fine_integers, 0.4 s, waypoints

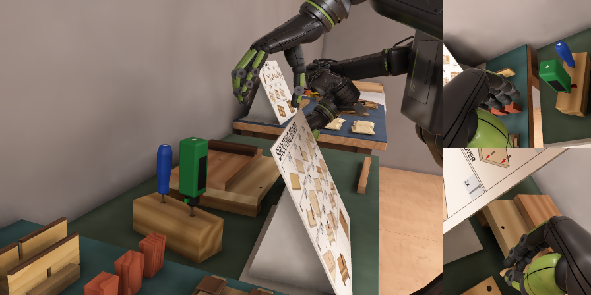R 373 32 113, 10 5 -99, 87 49 11, 0, tips 15 39 124, 24 54 125, 6 54 125, -10 41 63, -22 39 58. L 439 396 321, 1 0 -100, -98 -20 -1, 73, tips 15 -3 124, 21 -91 126, 4 -90 125, -13 -91 122, -27 -93 108. Base. Camera 399 1058 408, 17 -95 -26, -98 -19 7
37276,3167,11279,15495,26540,1424,0,1510,3928,12448,2364,5395,12544,648,5445,12517,-981,4099,6337,-2168,3932,5756,43933,39566,32105,-24304,19805,-57,7257,1506,-298,12446,2099,-9074,12581,390,-9037,12513,-1288,-9079,12161,-2735,-9257,10792,0,0,0

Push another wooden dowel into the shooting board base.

46788,6447,13099,9090,29543,1913,0,1478,4210,12458,2392,5274,12479,644,5352,12471,-985,4059,6368,-2149,3930,5798,43960,39548,32102,-24302,19803,-45,7284,1461,-278,12439,2096,-9091,12579,394,-9034,12513,-1285,-9094,12161,-2726,-9290,10834,19,5,-2
